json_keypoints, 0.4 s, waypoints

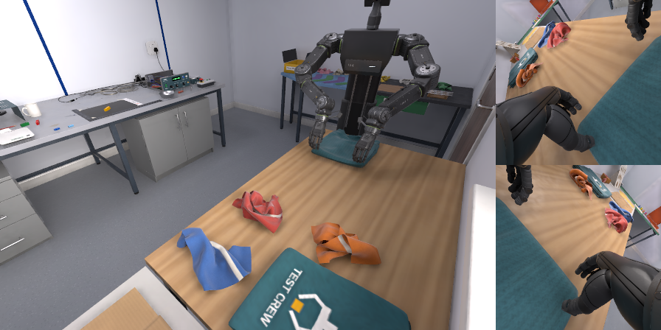R 609 -62 841, -18 0 -98, 98 1 -18, 50, tips 13 10 105, 18 71 106, 3 74 105, -11 73 102, -23 74 91. L 640 139 840, -16 5 -99, -94 29 17, 48, tips 12 -9 105, 18 -70 105, 4 -70 105, -11 -70 102, -23 -73 92. Base. Camera 1708 200 1412, -71 -45 -54, -52 85 -3
{"right": {"points": [629.6, -61.9, 958.8, 574.1, -62.7, 846.7, 643.1, -62.0, 834.5], "thumb": [13.0, 9.9, 105.1], "index": [17.7, 71.4, 106.0], "middle": [3.2, 73.6, 105.5], "ring": [-10.9, 73.1, 102.4], "little": [-23.2, 74.4, 91.3]}, "left": {"points": [659.8, 132.5, 958.7, 608.4, 148.5, 846.2, 672.4, 128.7, 834.7], "thumb": [12.5, -9.1, 104.6], "index": [18.0, -69.7, 105.1], "middle": [3.5, -69.7, 105.2], "ring": [-10.8, -70.0, 102.2], "little": [-23.5, -72.5, 91.9]}, "base": [0.0, 0.0, 0.000]}

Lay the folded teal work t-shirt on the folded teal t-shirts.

{"right": {"points": [629.2, -61.6, 926.1, 579.1, -61.3, 813.5, 634.3, -61.8, 802.9], "thumb": [13.9, 22.7, 102.8], "index": [17.8, 65.7, 104.6], "middle": [3.3, 68.1, 104.5], "ring": [-10.9, 70.9, 102.4], "little": [-23.1, 73.1, 92.2]}, "left": {"points": [661.3, 132.1, 925.7, 607.0, 148.2, 814.4, 671.4, 129.2, 801.3], "thumb": [12.5, -9.0, 104.6], "index": [17.9, -69.3, 105.1], "middle": [3.5, -69.8, 105.3], "ring": [-10.8, -70.7, 102.3], "little": [-23.4, -72.6, 91.9]}, "base": [0.3, 0.4, 0.000]}
